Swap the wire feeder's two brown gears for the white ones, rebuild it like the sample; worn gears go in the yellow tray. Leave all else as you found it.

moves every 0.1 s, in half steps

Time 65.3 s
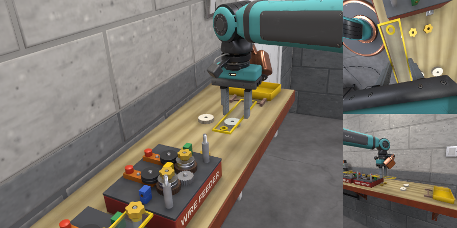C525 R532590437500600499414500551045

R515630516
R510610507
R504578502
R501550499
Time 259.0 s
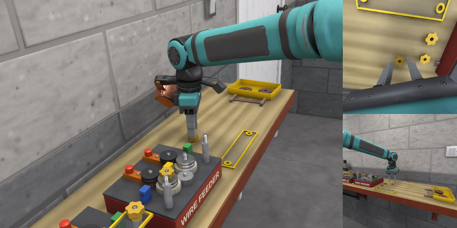C525 R504609455500600500482500402040

hold
R501512499
R501524499
R501532499
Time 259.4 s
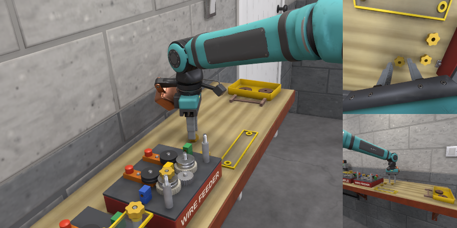C525 R504612455500600500482500402040

R501528499
R501518499
hold
hold
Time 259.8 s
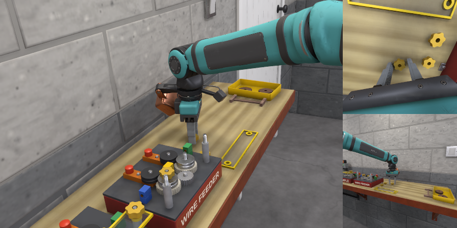C525 R505615455500600500482500402040

R501498499500500500460
hold
hold
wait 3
R502476496500478500500
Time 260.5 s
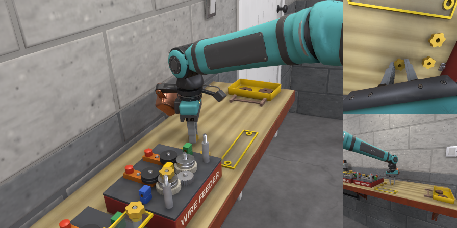C525 R505615455500600500482500402026

R500452494500454500500
R501414483500416500500
R497388467500390500500
R494378437500370500500
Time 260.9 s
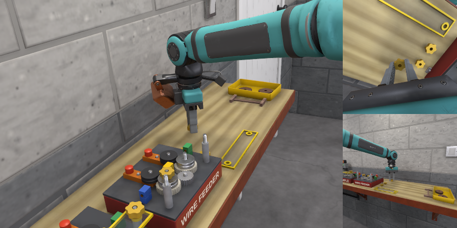C525 R504604453500600500523500403026

R491384410500364500500
R488408383500362500500
R486430366500360500500
R483454355500360500500
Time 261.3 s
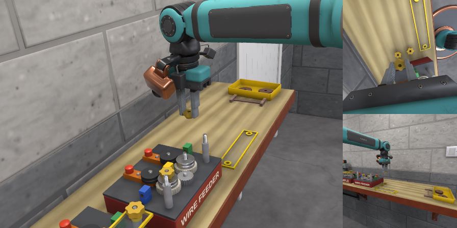C525 R502586435500600501587501451026

R484472349499360499500
R484492349499362499500
R485508359499364499500
R489526396497374500500
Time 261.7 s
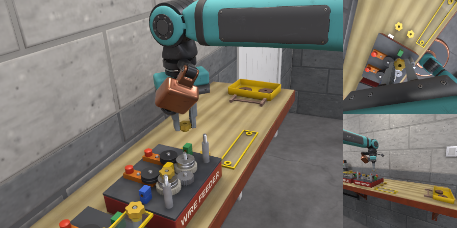C525 R499584410500600501595500531026

R493538436497392500500
R498532472497430500500
hold
R502504496500490500500
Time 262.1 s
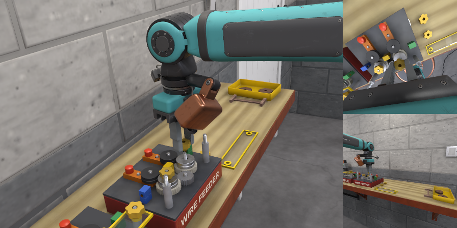C525 R498589402500600500569500573026

hold
hold
R503504500
R503510500
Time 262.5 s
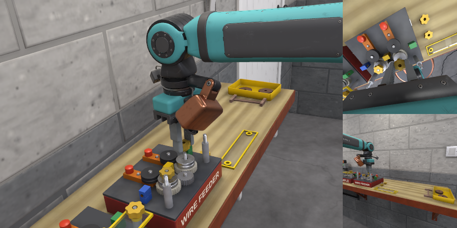C525 R498589402500600500568500573026

R503516500
R501516499
hold
hold
